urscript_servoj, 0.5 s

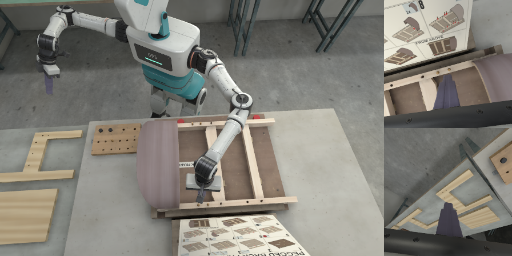R joints 121 77 -103 114 -101 86 -124, 493 -419 1056, 47 -17 -87, 34 94 0, 0. L joints 103 54 -101 61 -87 84 30, 587 482 972, 17 5 -98, 40 -92 2, 0. Torso joints 340. Base. Camera 761 532 1911, -42 -22 -88, -46 89 0
servoj([2.1133, 1.3359, -1.7939, 1.9854, -1.7713, 1.5092, -2.1640]) # right
rq_move(255) # right
servoj([1.8020, 0.9434, -1.7648, 1.0579, -1.5171, 1.4677, 0.5221]) # left
rq_move(255) # left
set_torso([0.340])
set_base([0.000, 0.000, 0.0000])

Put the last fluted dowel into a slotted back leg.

servoj([2.1119, 1.3367, -1.7947, 1.9860, -1.7723, 1.5078, -2.1638]) # right
rq_move(254) # right
servoj([1.8912, 0.8941, -1.6757, 1.3266, -1.4670, 1.5751, 0.4872]) # left
rq_move(203) # left
set_base([0.000, 0.000, -0.0003])
